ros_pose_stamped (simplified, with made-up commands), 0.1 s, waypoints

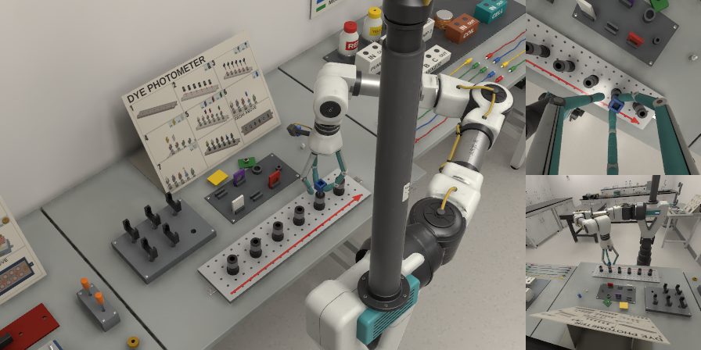R 433 -286 103, 1 3 -100, 3 -100 -3, 29, tips 0 -26 199, 17 8 199, -16 7 199. Base. Camera -328 556 1406, 51 -43 -75, -65 -76 0
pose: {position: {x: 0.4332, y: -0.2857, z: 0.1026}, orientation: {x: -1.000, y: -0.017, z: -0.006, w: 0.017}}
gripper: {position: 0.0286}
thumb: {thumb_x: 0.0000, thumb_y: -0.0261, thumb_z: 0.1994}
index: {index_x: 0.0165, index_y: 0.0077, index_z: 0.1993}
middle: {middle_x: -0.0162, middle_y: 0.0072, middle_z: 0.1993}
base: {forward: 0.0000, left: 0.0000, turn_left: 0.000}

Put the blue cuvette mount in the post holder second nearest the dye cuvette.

pose: {position: {x: 0.4332, y: -0.2856, z: 0.1023}, orientation: {x: -1.000, y: -0.017, z: -0.006, w: 0.018}}
gripper: {position: 0.0302}
thumb: {thumb_x: 0.0000, thumb_y: -0.0263, thumb_z: 0.1994}
index: {index_x: 0.0178, index_y: 0.0083, index_z: 0.1996}
middle: {middle_x: -0.0175, middle_y: 0.0078, middle_z: 0.1996}
base: {forward: 0.0000, left: -0.0002, turn_left: 0.000}
